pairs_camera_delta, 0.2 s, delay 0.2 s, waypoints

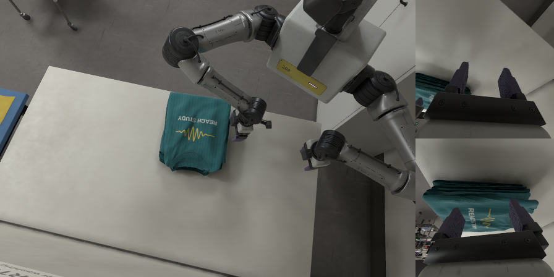R 115 -42 1067, -28 32 91, 8 95 -31, 89. L 381 79 983, -3 34 94, 13 93 -33, 60. Base. Camera 1138, 3 -34 -94

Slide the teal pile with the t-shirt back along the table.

R: position x=+23 y=+2 z=+23 rotation rx=-1.9 ry=+2.1 rz=+11.0 grip=+3 | L: position x=+0 y=+0 z=+0 | base forward=+0 left=+0 turn_left=+0.0
